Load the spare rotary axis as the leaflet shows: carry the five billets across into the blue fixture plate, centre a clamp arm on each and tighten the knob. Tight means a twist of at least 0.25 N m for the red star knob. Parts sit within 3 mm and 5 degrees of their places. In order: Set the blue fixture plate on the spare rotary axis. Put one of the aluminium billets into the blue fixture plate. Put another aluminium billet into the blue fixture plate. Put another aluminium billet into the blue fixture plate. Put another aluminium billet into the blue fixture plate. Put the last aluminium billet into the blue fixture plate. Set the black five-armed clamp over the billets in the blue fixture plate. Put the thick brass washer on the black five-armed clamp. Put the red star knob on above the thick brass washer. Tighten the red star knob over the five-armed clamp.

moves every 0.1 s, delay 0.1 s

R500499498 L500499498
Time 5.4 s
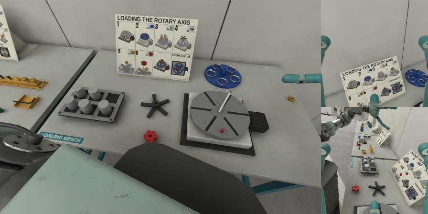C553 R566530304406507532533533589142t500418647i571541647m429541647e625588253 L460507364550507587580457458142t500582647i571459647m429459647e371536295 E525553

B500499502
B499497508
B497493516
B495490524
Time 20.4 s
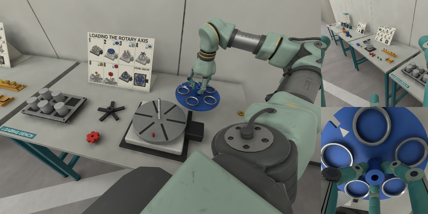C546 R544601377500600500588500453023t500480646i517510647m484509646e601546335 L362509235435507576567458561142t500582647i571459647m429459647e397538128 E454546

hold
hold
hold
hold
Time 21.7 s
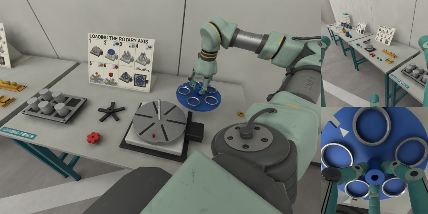C546 R545601376500600500588500453023t500480646i517510647m484509646e601546334 L362509235435507576567458561142t500582647i571459647m429459647e397538128 E454546

R500465498e499475501 L500469497e503466499
R500466498e499475501 L500470497e503468499
R500470498e499477501 L500474497e501473500
R500471498e499477501 L500475498e500475500
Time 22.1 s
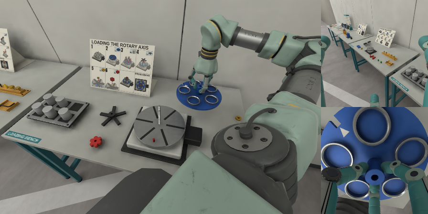C546 R545599376500600500588500453023t500480646i517510647m484509646e601546334 L362507235435507576567458561142t500582647i571459647m429459647e398536128 E454546

R500473498e499478501 L500477498e499477500
R500471498e499476501 L500476497e500475500
R500471498e499475501 L500475497e499475500
R500471498e499473501 L500475497e498477501
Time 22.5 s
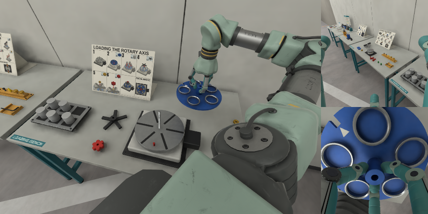C546 R545599376500600500588500453023t500480646i517510647m484509646e601546334 L362508235435507576567458561142t500582647i571459647m429459647e398537127 E454546

R500477498e499475501 L500481497e496483502
R500485498 L500489497e497490502
hold
hold
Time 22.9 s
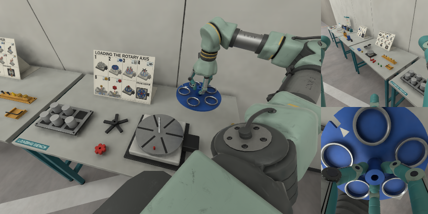C546 R545601376500600500588500453023t500480646i517510647m484509646e601545334 L362509235435507576567458561142t500582647i571459647m429459647e397538128 E454546

hold
hold
hold
R494495494500492500500
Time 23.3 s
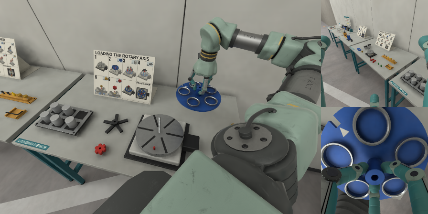C546 R545601376500600500588500453023t500480646i517510647m484509646e601545334 L362509235435507576567458561142t500582647i571459647m429459647e397538128 E454546

R486495490500482501500
R476496485500470501500
R470496481501461501500
R466497479501455500500
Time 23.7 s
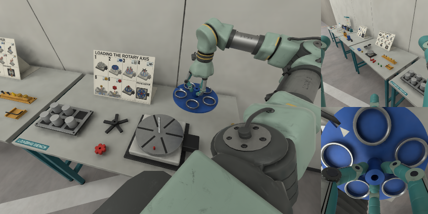C546 R539601374499600500597501476023t500480646i517510647m484509646e600546336 L362509235435507576567458561142t500582647i571459647m429459647e397538128 E454546

R465497478501452501500i472480478m523490487
R464497478501452501500
R464497477500452501500
R464497477501452500500
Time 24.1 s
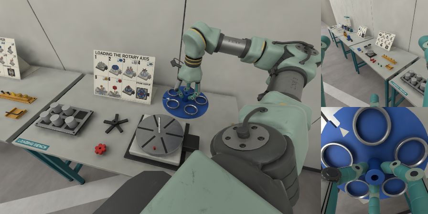C546 R527602366498600500595501533023t500480646i517510647m484509646e594550341 L362509235435507576567458561142t500582647i571459647m429459647e397538128 E454546

R464497478501452501500
R464497478501451501500e471514520
R464497478501451501500
R465496478501452500500
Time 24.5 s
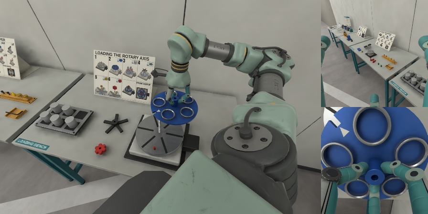C546 R513603358498600500554501584023t500480646i517510647m484509646e582558349 L362509235435507576567458561142t500582647i571459647m429459647e397538128 E454546

R465497479501453501500
R468497480501457501500
R472498483501462501500
R480501487501472501500
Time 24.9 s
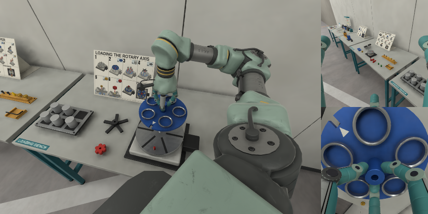C546 R502603352497600500509500600023t500480646i517510647m484509646e574560354 L362509235435507576567458561142t500582647i571459647m429459647e398538128 E454546

R487505490501481500500
R494504494501489500500
hold
hold
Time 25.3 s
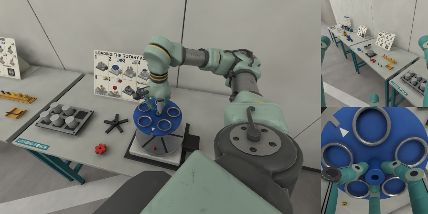C546 R498606349497600500485499599023t500480646i517510647m484509646e568562356 L362509235435507576567458561142t500582647i571459647m429459647e398538128 E454546

hold
hold
hold
hold
R500496499
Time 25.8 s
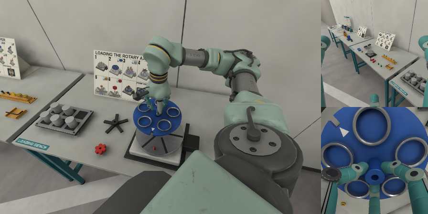C546 R498606350497600500485499599023t500480646i517510647m484509646e568562356 L362509235435507576567458561142t500582647i571459647m429459647e398538128 E454546

hold
hold
R505497501500502500500
R509498503500503499500
R509498503500503499500
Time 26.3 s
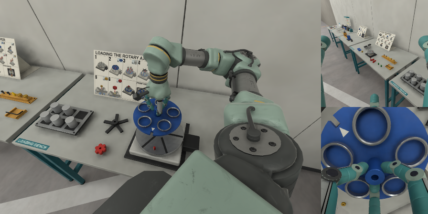C546 R498606350497600500486499599023t500480646i517510647m484509646e568562356 L362509235435507576567458561142t500582647i571459647m429459647e398538128 E454546

R506497501
hold
hold
hold
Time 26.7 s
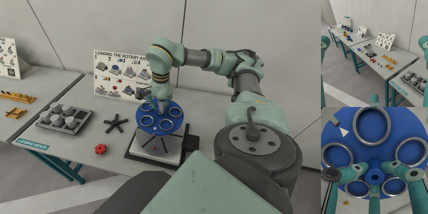C546 R500607351498600500488500599023t500480646i517510647m484509646e570562355 L362509235435507576567458561142t500582647i571459647m429459647e397538128 E454546

R500497498
R500498497500501499500
hold
R501497498
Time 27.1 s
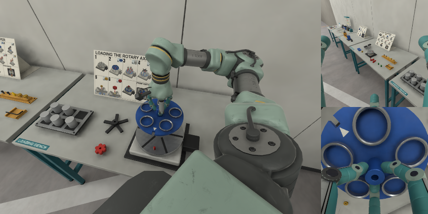C546 R500608351499600500489500599023t500480646i517510647m484509646e569562356 L362509235435507576567458561142t500582647i571459647m429459647e398538128 E454546

R501499499
R501502499
R501505499
R501505499i471480477m522490488
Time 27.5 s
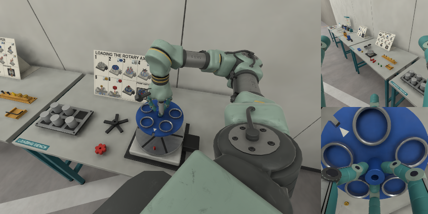C546 R500609351499600500489500599023t500480646i517510647m484509646e569563356 L362509235435507576567458561142t500582647i571459647m429459647e398538128 E454546

hold
R500499498
R500496498
hold
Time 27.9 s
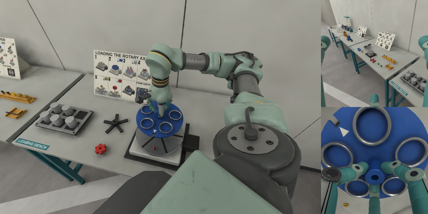C546 R500611351499600500489500599023t500480646i517510647m484509646e570563355 L362509235435507576567458561142t500582647i571459647m429459647e398538128 E454546

hold
R501506499
R501516499501499500500
R501525499
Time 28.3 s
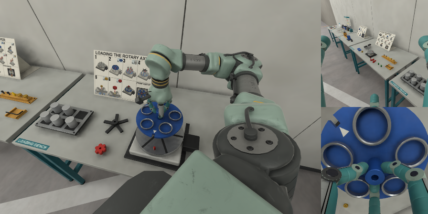C546 R500614351499600500489500599023t500480646i517510647m484509646e570564355 L362509235435507576567458561142t500582647i571459647m429459647e398538128 E454546

R500526499
R500527499
R501527499501500500500
R501526499
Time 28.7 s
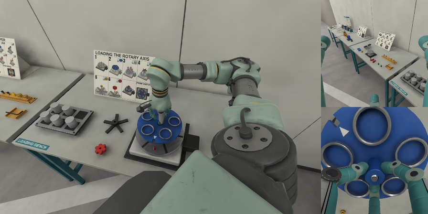C546 R500624351499600501488499599023t500480646i517510647m484509646e570568354 L362509235435507576567458561142t500582647i571459647m429459647e398538128 E454546

R501522499
R500513499
R500504499
hold
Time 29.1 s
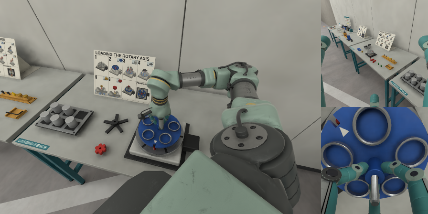C546 R500632351500600501488499599023t500480646i517510647m484509646e570571354 L362509235435507576567458561142t500582647i571459647m429459647e398538128 E454546

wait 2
R501498499
R501500499501499499500
R501503499
R500504499
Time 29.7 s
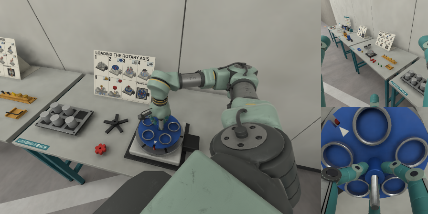C546 R500633351500600501488498599023t500480646i517510647m484509646e570572354 L362509235435507576567458561142t500582647i571459647m429459647e398538128 E454546

R500506499
R501506499
R501506499t499520490i472479476m523490487
R501505499
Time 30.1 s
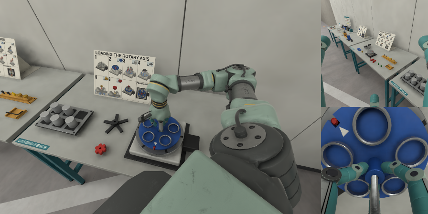C546 R500637351500600502487498599023t500480646i517510647m484509646e570574353 L362509235435507576567458561142t500582647i571459647m429459647e398538128 E454546

R500502499
R500499499
hold
hold
R501499499t500511495i484488490m512495494
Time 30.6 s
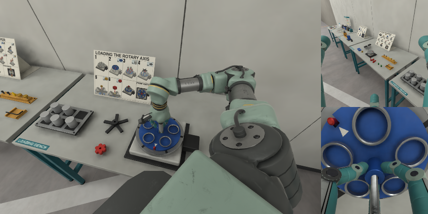C546 R500639351500600502487498599023t500480646i517510647m484509647e569574353 L362509235435507576567458561142t500582647i571459647m429459647e398538128 E454546

Rt500499500i499500500m501500500
Rt500498500i501501500m499501500
Rt500498500i502501500m498501500
R500499499500499500500t500497500i503501500m497502500
R500497499t500494500i505502500m494504500
R501487499500500500500t500496500m495503500
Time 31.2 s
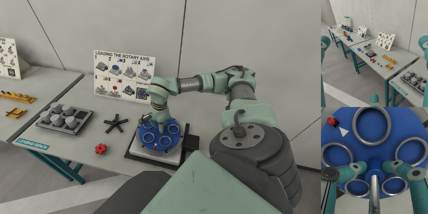C546 R500639351500600502487498599029t500477647i520512647m481511647e570574354 L362509235435507576567457561142t500582647i571459647m429459647e398538128 E454546

R501473500500501500500
R501455501i501501499
R500443502501501500500
R497437508504500502500
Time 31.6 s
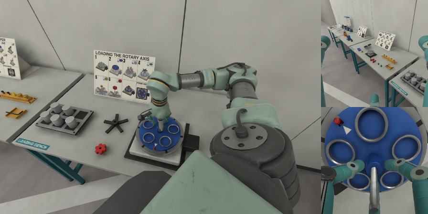C546 R500631351500600502487498599038t500473647i524513647m477514647e570571354 L362509235435507576567457561142t500582647i571459647m429459647e398538128 E454546

R493442517507500503500
R487470531513500506500
R481501544518500508500
R478525551521500510500
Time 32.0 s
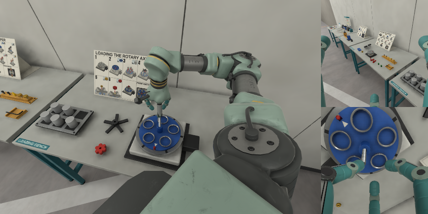C546 R497612357496599510488489599038t500473647i524514646m476514647e569563356 L362509235435507576567457561142t500582647i571459647m429459647e398538129 E454546

R478532553522500510500e498524497
R480531548521500509500
R483527542518499508500
R487521533515499507500
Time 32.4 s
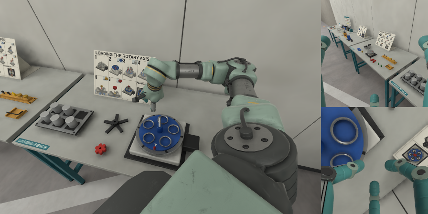C546 R489622376486593534491464593039t500473647i524514646m476514647e567570355 L362509235435507576567458561142t500582647i571459647m429459647e398538128 E454546

R490516524511499506500
R494509514507500504500
hold
hold
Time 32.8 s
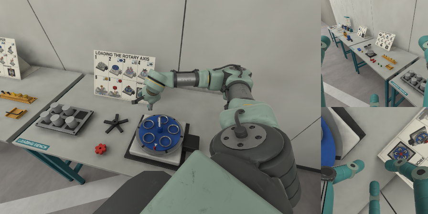C546 R484628386479586547493451587039t500473647i524514646m476514647e567575354 L362509235435507576567457561142t500582647i571459647m429459647e398538128 E454546

hold
hold
B501501499
B503506495
B507512490
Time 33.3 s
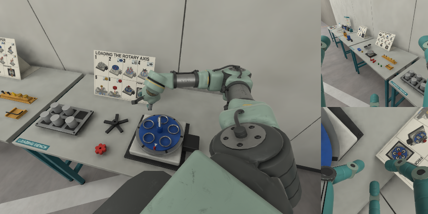C546 R484628386479585548493450586039t500473647i524514646m476514647e567575354 L362509235435507576567458561142t500582647i571459647m429459647e397538128 E454546

B511518485
B514524480
B518530475
B521535470
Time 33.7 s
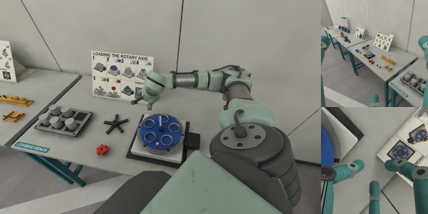C546 R483628386479585548493450586039t500473647i524514646m476514647e565575354 L362509235435507576567458561142t500582647i571459647m429459647e396538128 E454546

B524540466
B527545462
B530549459
B533552455
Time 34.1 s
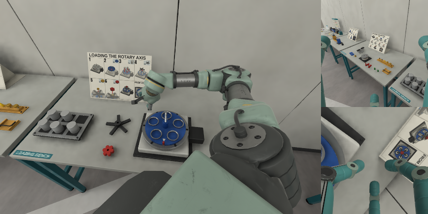C546 R483628387479585548493450586039t500473647i524514646m476514647e566575355 L362509235435507576567458561142t500582647i571459647m429459647e397538128 E454546

B535555453
B536558451
B537560449
B539561447
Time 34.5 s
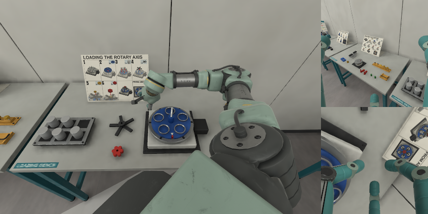C546 R484628387479585548493450586039t500473647i524514646m476514647e565575352 L362509235435507576567458561142t500582647i571459647m429459647e392538130 E454546

B540562447
B539562447
B538561447
B538560448
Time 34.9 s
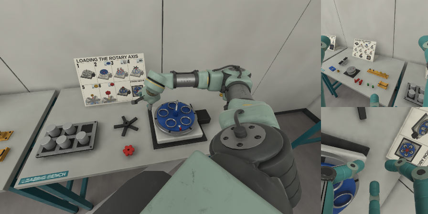C546 R484628387479585548493450586039t500473647i524514646m476514647e567575355 L362510235435507576567457561142t500582647i571459647m429459647e398538129 E454546

B537558450
B535556453
B533553455
B531550458
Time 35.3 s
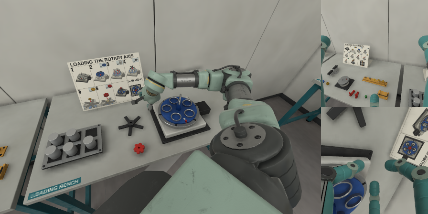C546 R484628387479585548493450586039t500473647i524514646m476514647e567575355 L362510235435507576567457561142t500582647i571459647m429459647e398538129 E454546

B528546461
B525541465
B522536469
B519531474
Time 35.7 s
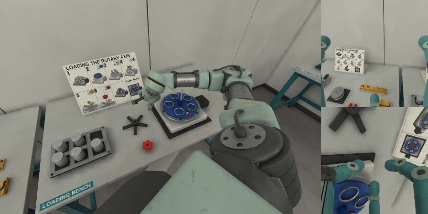C546 R485628387479585548493450586039t500473647i524514646m476514647e568575354 L362510235435507576567457561142t500582647i571459647m429459647e396538129 E454546

B515525478
B511519483
B508513489
B504507494
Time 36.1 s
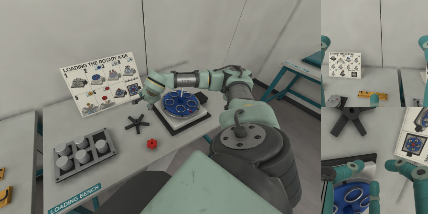C546 R485628386479585548493450586039t500473647i524514646m476514647e569575355 L363510235435507576567457561142t500582647i571459647m429459647e399538128 E454546

hold
hold
hold
hold
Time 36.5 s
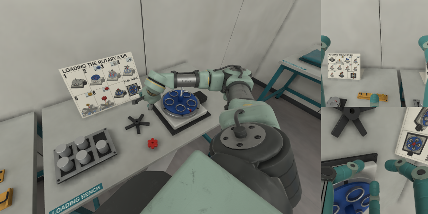C546 R484628386479585548493450586039t500473647i524514646m476514647e567575354 L363509235435507576567458561142t500582647i571459647m429459647e397538128 E454546

hold
hold
hold
hold
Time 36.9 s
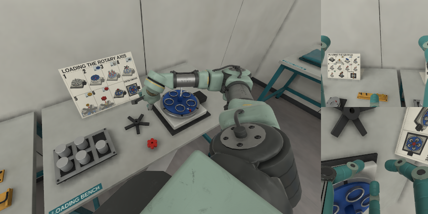C546 R484628386479585548493450586039t500473647i524514646m476514647e567575354 L362510235435507576567457561142t500582647i571459647m429459647e398538128 E454546

hold
hold
hold
hold
